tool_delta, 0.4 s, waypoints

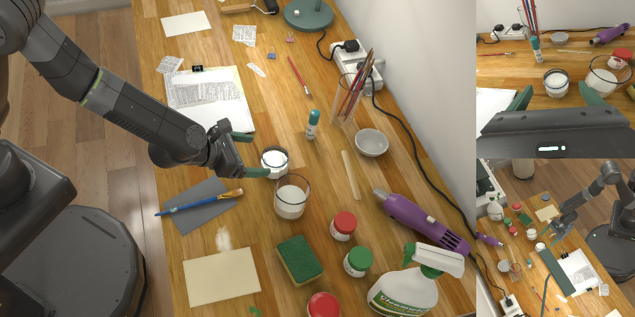R 41 786 558, 79 53 30, 35 0 -94, 93. Camera 871, 0 82 57, 100 0 0

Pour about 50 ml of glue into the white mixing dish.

R493500527
